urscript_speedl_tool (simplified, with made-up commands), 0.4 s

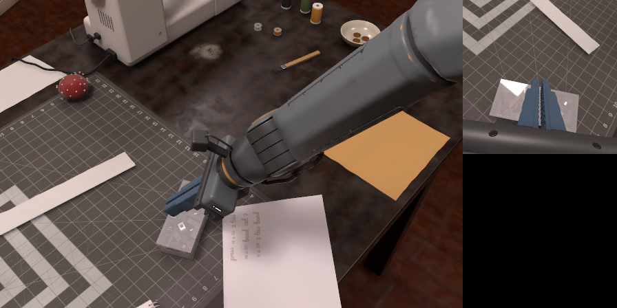R -100 729 488, -62 77 13, 20 0 98, 4. Camera 1682, 0 77 64, 100 0 0

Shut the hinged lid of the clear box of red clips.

speedl(in_tool([-0.012, -0.001, 0.017, 0.00, 0.00, 0.00]), a=5)
rq_move(241)
